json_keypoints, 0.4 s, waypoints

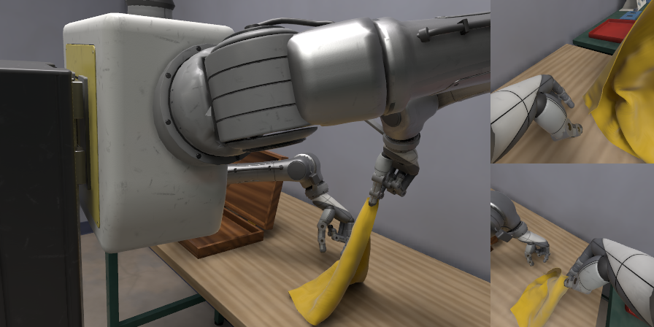R 542 -37 261, -21 19 -96, 97 20 -17, 0, tips 17 42 135, 18 56 136, 7 48 68, -11 47 60. L 587 107 65, -33 -30 -90, -87 45 17, 23, tips 14 -23 134, 16 -78 136, 7 -47 80, -11 -44 71. Base. Camera -127 -562 534, 51 82 -26, 85 -52 7
{"right": {"points": [566.8, -59.7, 376.2, 532.2, -38.9, 262.7, 551.5, -34.9, 259.3], "thumb": [17.0, 41.6, 135.0], "index": [18.4, 56.1, 135.9], "middle": [6.7, 48.4, 67.8], "ring": [-10.8, 47.0, 60.3]}, "left": {"points": [626.8, 142.6, 172.3, 568.4, 116.5, 68.6, 606.3, 96.8, 61.2], "thumb": [14.0, -23.2, 134.4], "index": [16.4, -78.3, 135.8], "middle": [6.8, -47.1, 80.4], "ring": [-10.7, -43.6, 71.4]}, "base": [0.0, 0.0, 0.000]}

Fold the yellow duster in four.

{"right": {"points": [566.8, -59.9, 376.2, 532.2, -39.0, 262.7, 551.5, -35.0, 259.3], "thumb": [21.8, 76.7, 117.4], "index": [25.4, 22.1, 116.9], "middle": [6.7, 48.4, 67.7], "ring": [-10.8, 47.1, 60.3]}, "left": {"points": [602.2, 153.9, 168.2, 557.8, 105.5, 65.4, 600.4, 97.8, 59.9], "thumb": [14.3, -23.3, 134.6], "index": [16.6, -77.7, 135.3], "middle": [6.7, -47.0, 80.4], "ring": [-10.7, -43.6, 71.5]}, "base": [0.0, 0.2, 0.000]}
